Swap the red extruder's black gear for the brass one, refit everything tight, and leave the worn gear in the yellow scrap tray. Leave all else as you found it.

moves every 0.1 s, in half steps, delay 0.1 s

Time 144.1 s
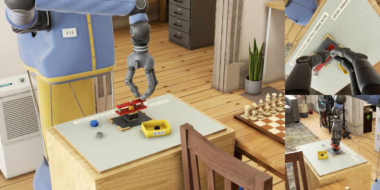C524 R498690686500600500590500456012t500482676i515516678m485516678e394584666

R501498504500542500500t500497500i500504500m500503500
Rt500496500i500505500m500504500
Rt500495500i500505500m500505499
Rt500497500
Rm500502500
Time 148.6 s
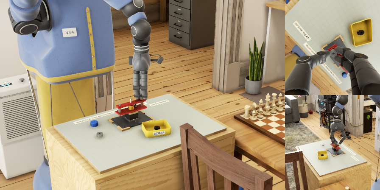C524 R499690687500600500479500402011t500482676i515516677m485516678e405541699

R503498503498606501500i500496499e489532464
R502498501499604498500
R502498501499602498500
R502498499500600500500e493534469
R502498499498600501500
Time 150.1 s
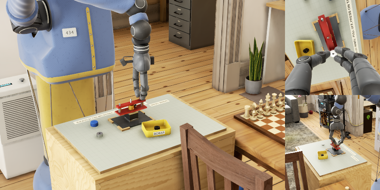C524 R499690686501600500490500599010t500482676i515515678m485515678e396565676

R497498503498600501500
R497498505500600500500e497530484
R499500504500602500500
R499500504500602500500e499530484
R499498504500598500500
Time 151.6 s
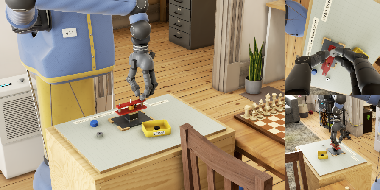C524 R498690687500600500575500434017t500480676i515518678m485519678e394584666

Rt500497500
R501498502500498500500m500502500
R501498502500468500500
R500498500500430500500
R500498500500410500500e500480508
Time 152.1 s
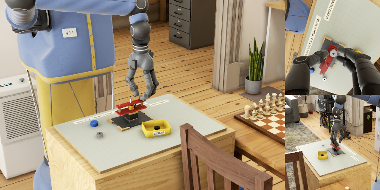C524 R498690687500600500581500441025t500476676i515523678m485524678e394583666

R501496502500404500500
R501496502500402500500
R502498499500404500500e504480511
R502498499501404502500
R502496501500404500500
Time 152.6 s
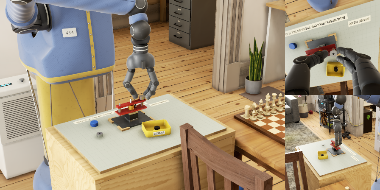C524 R498690686500600500597500524025t500476676i515523678m485524678e394577669

R502498501500404500500e504478511
R502498499500402500500
R502498501501400502500e507474517
R502498501500400500500
R502496501500400500500e505474517
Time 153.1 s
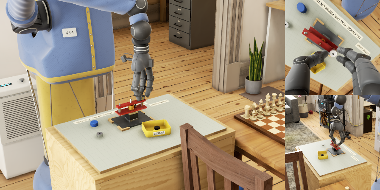C524 R498690686500600500541500591025t500476676i515523678m485524678e396570673

R503498503500400500500
R504496505500400500500
R501498504500400500500e510472520
R503496503500398500500
R502498506500398500500
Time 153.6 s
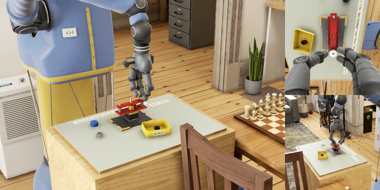C524 R499690686500600500444500583025t500476676i515523678m485524678e397563678

R502498506500400500500e511474524
R501498504500400500500
R501496504500400500500
R502498506501400502500e514474525
R502498506501398502500
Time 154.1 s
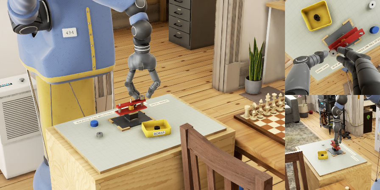C524 R499690686500600500400500504025t500476676i515523678m485524678e400555685

R499496504500398500500
R497498505500400500500e511472528
R497498503500400500500
R499496502500398500500
R499496502500396500500t500502500i500497500m500497500e516472533
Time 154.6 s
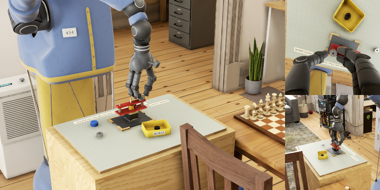C524 R499690687500600500438500422025t500476676i515523678m485524678e403546693

R499498504501396502500t500504500i500495500m500495500
R499498502501396502500m500495500
R499498502500426500500t500504500i500495500m500495500
R499496502500468500500t500504500i500495500m500495500
Rt500504500i500495500m500495500
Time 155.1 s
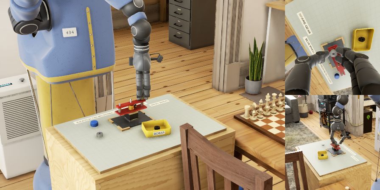C524 R499690687500600500514500401015t500481676i515518678m485518678e407539702

R501498502500500500500t500504501i500501500m500499500
Rt500501499i500498499m500498499
R501498504500532500500t500504498i500496498m500496498e498512488
R502500501500574500500t500505497i500493498m500494498
R502500501499598498500t500504498i500495498m500495498
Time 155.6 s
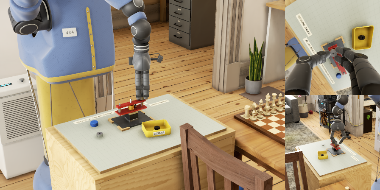C524 R499690687500600500507500400012t500482676i515517678m485517678e406539701

R502498501499604498500t500505498i500495498m500495498e486532462
R503498503500606500500t500506498i500495498m500495498
R503498503498604501500
R502498501498602501500t500507498
R502498501500600500500t500506498e492534467
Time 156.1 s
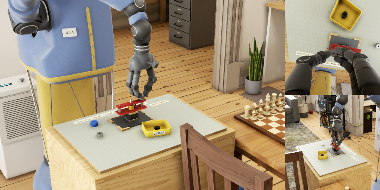C524 R499690687500600500418500443010t500483676i515515677m485515678e402547692

R502500499499600498500
R502498499498600501500
R500498500498602501500e493536471
R500500500498602501500t500505498i500497499m500496499
R498500501500600500500t500503499i500498500m500497499e492534473
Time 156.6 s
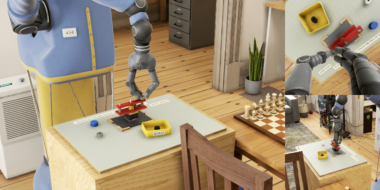C524 R499690686500600500405500532010t500483676i515515677m485515678e399556684

R498500501500600500500
R498500501498600499500
R498500501498602501500e495534476
R499500502500602500500
R499500502500600500500e495532478
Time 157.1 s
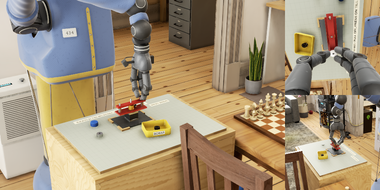C524 R499690686500600500461500592010t500483676i515515678m485515678e397564677

R499500502499600498500
R499500502498600501500e496530480
R497500503500602500500
R499500504500600500500e497530482
R499500504500598500500
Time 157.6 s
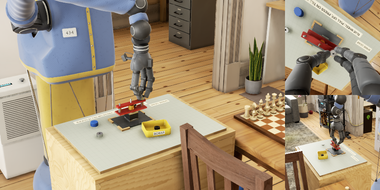C524 R498690686500600500558500581010t500483676i515514678m485516678e395572672

R499500504498596501500
R499500504498596501500e500528485
R501500504500598500500
R501500504499598498500i500499500m500496499e498526488
R501502504499596498500m500497500
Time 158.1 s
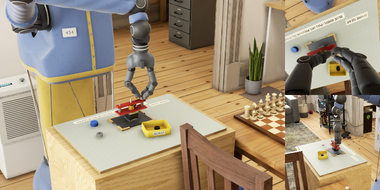C524 R498689686500600500600500505007t500484676i515513677m485515678e394578668

R502500506498596501500t500501500m500499500
R503502503500596500500t500499500i500502500m500501500e505526490
R502502501500572500500t500497500i500504500m500502499
R500502500500534500500t500496500i500507501m500503499
R498502501498510501500t500495500i500509502m500504500
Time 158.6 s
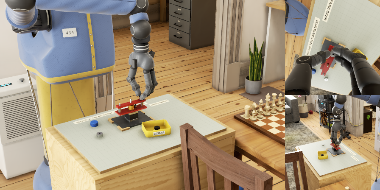C524 R498690687500600501576500435009t500483676i515510675m485518678e394584666

Rt500494500i500515503m500506500
Rt500496501i500517504m500506501
Rt500497501i500516504m500504501
Ri500504501m500501500
R503496503500490500500i500498500m500499500
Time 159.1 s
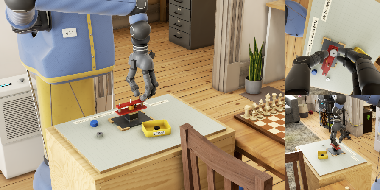C524 R498690686500600500575500434027t500476676i515527679m485524678e394584666

R501496504500456500500
R501498502500422500500e500484506
R500498500500406500500
R502498499500404500500
R500500500501404502500e503480510
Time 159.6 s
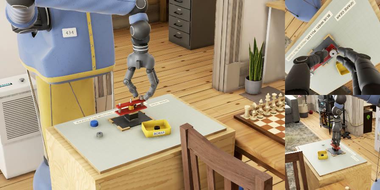C524 R498690686500600500599500485025t500476677i515524678m485523678e394581667

R502500501501400502500
R502498501500400500500e504476513
R502498501500400500500
R500498500500400500500t500505500i500494500m500495500
R502498501500400500500e504476513
